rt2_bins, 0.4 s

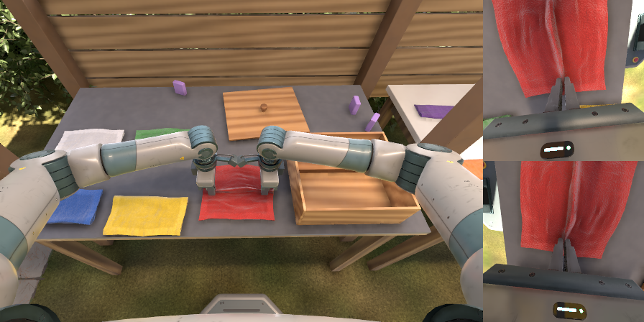R 529 -80 19, 0 0 -100, 100 1 0, 4. L 529 104 19, 0 0 -100, -100 -1 0, 8. Base. Head 0 54. Camera 129 0 756, 58 0 -81, 0 -100 0

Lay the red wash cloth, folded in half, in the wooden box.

0 127 125 162 128 128 128 255 126 126 161 128 128 128 250 128 128 128 128 128
